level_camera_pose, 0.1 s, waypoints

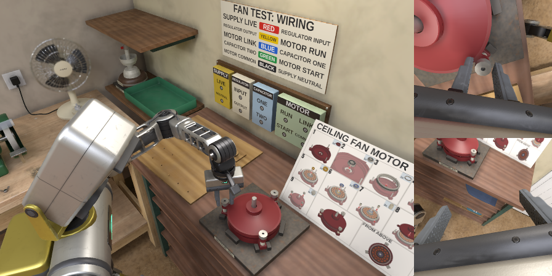R -60 569 248, 53 59 61, 85 -42 -33, 110. L 6 746 655, 0 100 0, -99 0 -11, 32. Base. Camera 831, -4 60 80, 100 7 0
R485642312553559561585458467110 L501686414500600500401500489032 B500500500

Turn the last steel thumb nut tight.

L501686414500600500416500446033
